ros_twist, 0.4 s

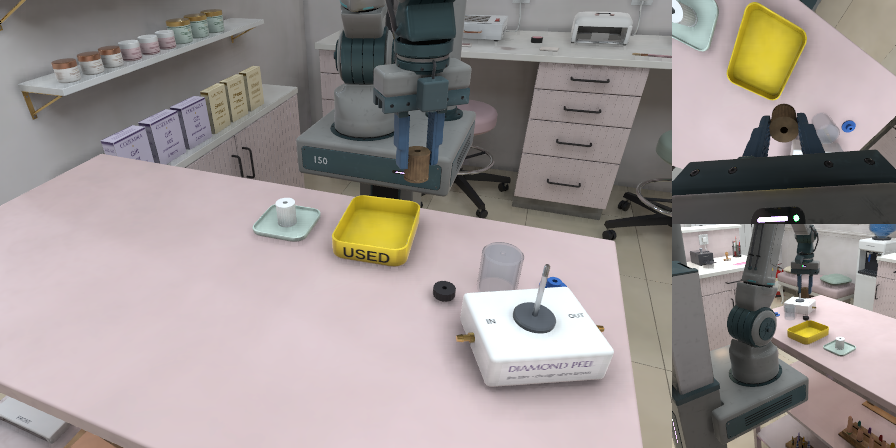R 455 223 175, 0 0 -100, -60 80 0, 32. Base. Camera 1031 366 445, -76 -36 -54, -40 92 -4

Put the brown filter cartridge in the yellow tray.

twist: {linear: {x: -0.109, y: -0.157, z: -0.145}, angular: {x: 0.00, y: 0.00, z: 0.00}}
gripper: {position: 0.000}
cmd_vel: {linear: {x: 0.000, y: 0.000}, angular: {z: 0.000}}
